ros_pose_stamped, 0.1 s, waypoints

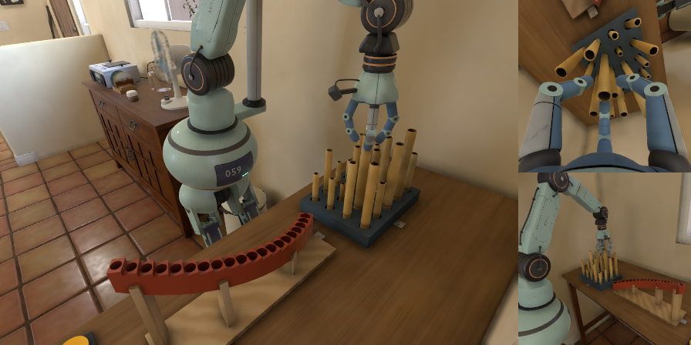R 453 118 228, 0 -1 -100, -58 81 0, 40, tips 0 -28 147, 24 14 146, -24 14 146. Base. Camera 780 -421 520, -69 50 -52, 62 79 -7
pose: {position: {x: 0.4534, y: 0.1179, z: 0.2282}, orientation: {x: 0.307, y: -0.952, z: 0.003, w: 0.002}}
gripper: {position: 0.0396}
thumb: {thumb_x: 0.0000, thumb_y: -0.0278, thumb_z: 0.1465}
index: {index_x: 0.0242, index_y: 0.0136, index_z: 0.1464}
middle: {middle_x: -0.0242, middle_y: 0.0136, middle_z: 0.1464}
base: {forward: 0.0000, left: 0.0000, turn_left: 0.000}

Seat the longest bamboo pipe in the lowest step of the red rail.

pose: {position: {x: 0.4535, y: 0.1178, z: 0.2291}, orientation: {x: 0.308, y: -0.951, z: 0.003, w: 0.001}}
gripper: {position: 0.0359}
thumb: {thumb_x: 0.0000, thumb_y: -0.0219, thumb_z: 0.1466}
index: {index_x: 0.0194, index_y: 0.0112, index_z: 0.1465}
middle: {middle_x: -0.0194, middle_y: 0.0112, middle_z: 0.1465}
base: {forward: 0.0003, left: 0.0002, turn_left: 0.000}
